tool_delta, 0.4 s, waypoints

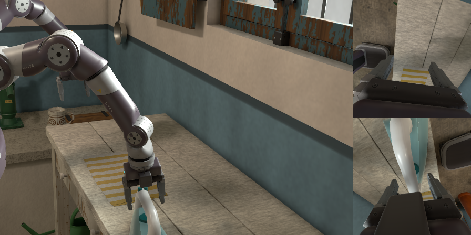R -56 666 1169, 9 98 16, -96 13 -24, 80. L -381 576 1829, 7 99 9, 90 -10 43, 94. Camera 795, 2 34 94, 100 -5 0

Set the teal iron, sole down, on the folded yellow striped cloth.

R500500519501500500500 L501499500
